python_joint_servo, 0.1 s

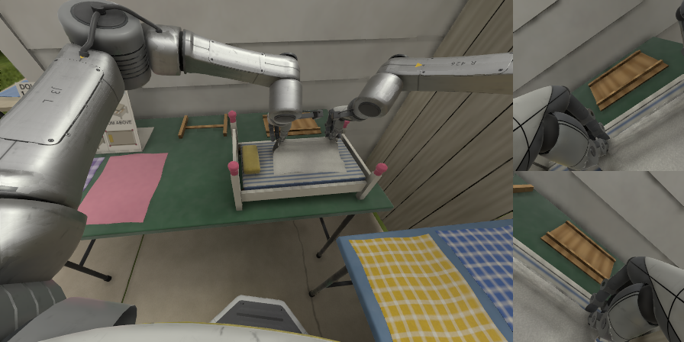R joints 97 64 -99 94 -106 46 -130, 693 -208 159, 4 -5 -100, 98 19 3, 0, tips 19 51 131, 27 62 136, 6 57 135, -11 53 131. L joints 102 34 -92 91 -115 72 -82, 654 -25 161, 5 -6 -100, -98 -19 -4, 0, tips 19 -53 131, 24 -64 137, 6 -64 134, -11 -58 131. Torso joints 631. Base. Head 6 48. Camera 135 7 568, 66 7 -75, 11 -99 0
right.servo_j([1.688, 1.111, -1.730, 1.645, -1.856, 0.796, -2.261])
right.gripper.move(0.000)
right.move_thumb(0.019, 0.051, 0.131)
right.move_index(0.027, 0.062, 0.136)
right.move_middle(0.006, 0.057, 0.135)
right.move_ring(-0.011, 0.053, 0.131)
left.servo_j([1.774, 0.594, -1.598, 1.587, -2.012, 1.255, -1.435])
left.gripper.move(0.000)
left.move_thumb(0.019, -0.053, 0.131)
left.move_index(0.024, -0.064, 0.137)
left.move_middle(0.006, -0.064, 0.134)
left.move_ring(-0.011, -0.058, 0.131)
torso.move(0.631)
base.move(0.000, 0.000, 0.000)
head.move(0.105, 0.837)

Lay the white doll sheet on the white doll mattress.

right.servo_j([1.671, 1.091, -1.731, 1.615, -1.866, 0.781, -2.264])
right.move_thumb(0.022, 0.075, 0.117)
right.move_index(0.021, 0.039, 0.126)
right.move_middle(0.005, 0.048, 0.130)
left.servo_j([1.758, 0.590, -1.605, 1.566, -2.025, 1.238, -1.445])
left.move_thumb(0.021, -0.076, 0.117)
left.move_index(0.021, -0.039, 0.127)
left.move_middle(0.006, -0.058, 0.131)
